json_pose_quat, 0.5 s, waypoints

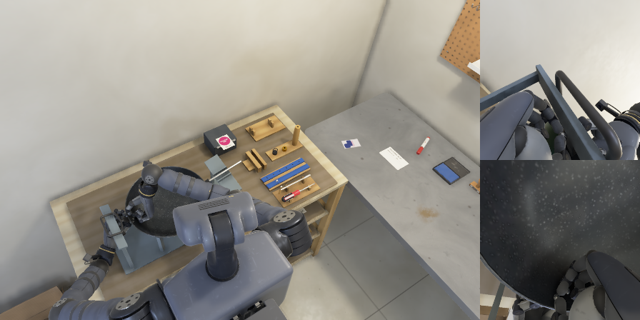R 551 117 179, 13 86 -49, -34 -42 -84, 0, tips 15 35 106, 19 52 107, 6 44 67, -10 41 60, -22 40 55. L 558 117 178, -4 -94 35, -99 -1 -14, 0, tips 17 -37 105, 19 -55 108, 7 -44 65, -10 -43 57, -22 -41 52. Base. Camera -294 184 1478, 52 -34 -78, -52 -85 2
{"right": {"position": [0.551, 0.117, 0.179], "rotation": [0.506, -0.843, 0.180, 0.031], "gripper": 0.000, "thumb": [0.015, 0.035, 0.106], "index": [0.019, 0.052, 0.107], "middle": [0.006, 0.044, 0.067], "ring": [-0.010, 0.041, 0.060], "little": [-0.022, 0.040, 0.055]}, "left": {"position": [0.558, 0.117, 0.178], "rotation": [0.548, 0.361, -0.440, 0.613], "gripper": 0.000, "thumb": [0.017, -0.037, 0.105], "index": [0.019, -0.055, 0.108], "middle": [0.007, -0.044, 0.065], "ring": [-0.010, -0.043, 0.057], "little": [-0.022, -0.041, 0.052]}, "base": [0.000, 0.000, 0.000]}

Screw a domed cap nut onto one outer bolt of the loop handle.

{"right": {"position": [0.551, 0.118, 0.179], "rotation": [0.501, -0.824, 0.254, 0.080], "thumb": [0.017, 0.039, 0.104], "index": [0.019, 0.051, 0.106], "little": [-0.021, 0.040, 0.054]}, "left": {"position": [0.557, 0.116, 0.178], "rotation": [0.548, 0.361, -0.441, 0.612], "thumb": [0.019, -0.039, 0.104], "index": [0.020, -0.051, 0.105], "little": [-0.022, -0.041, 0.053]}}
